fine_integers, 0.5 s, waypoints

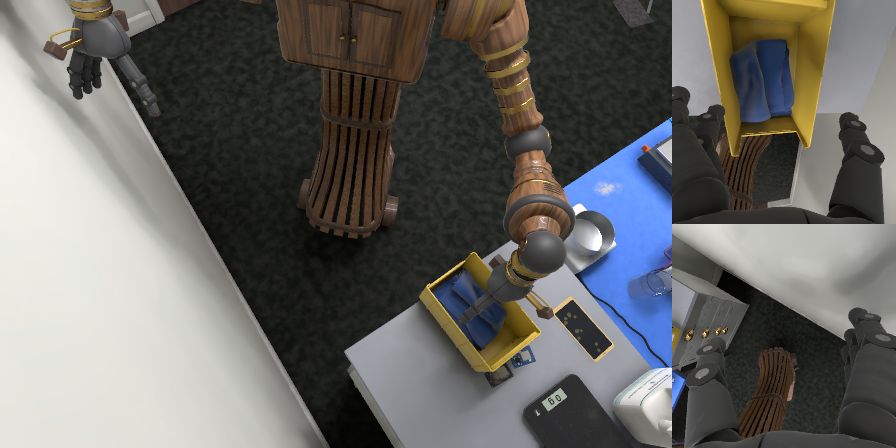R 418 -371 482, 42 2 -91, -18 -98 -11, 126, tips 0 -75 145, 23 74 147, 0 74 147, -23 74 147. L 573 404 192, 21 -6 -98, 70 -69 19, 126, tips 0 72 146, 23 -95 134, 0 -72 147, -23 -95 135. Camera 817 116 1180, -33 -7 -94, -22 98 0
41838,-37081,48221,-29858,3145,-6560,12610,0,-7533,14508,2303,7367,14672,0,7367,14672,-2303,7367,14673,57320,40435,19173,27540,11663,2532,12610,0,7248,14591,2303,-9492,13448,0,-7228,14702,-2303,-9496,13458

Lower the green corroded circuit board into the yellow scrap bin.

41829,-37085,48217,-29857,3145,-6563,12610,0,-7528,14510,2303,7360,14675,0,7360,14675,-2303,7360,14675,56585,41415,18923,27563,11602,2523,10868,0,6282,14502,2303,-10284,12918,0,-6133,14668,-2303,-10213,12915
